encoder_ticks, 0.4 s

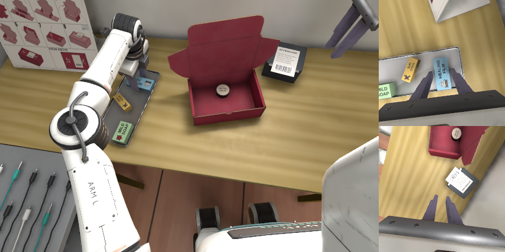R joints 112 35 -96 69 -76 102 -58, 553 -258 203, 1 0 -100, 100 3 1, 26. L joints 93 25 -102 42 -92 83 -96, 654 335 28, 9 19 -98, 91 -41 0, 59. Torso joints 270. Base. Camera 185 133 643, 39 4 -92, -8 -99 -8
3322,2450,953,2828,1181,3207,1386,26,3107,2331,885,2531,1002,2995,956,59,270,0,0,2048

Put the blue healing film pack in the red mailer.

3322,2450,953,2828,1181,3207,1386,26,3102,2330,884,2531,1001,2990,958,53,270,0,0,2048
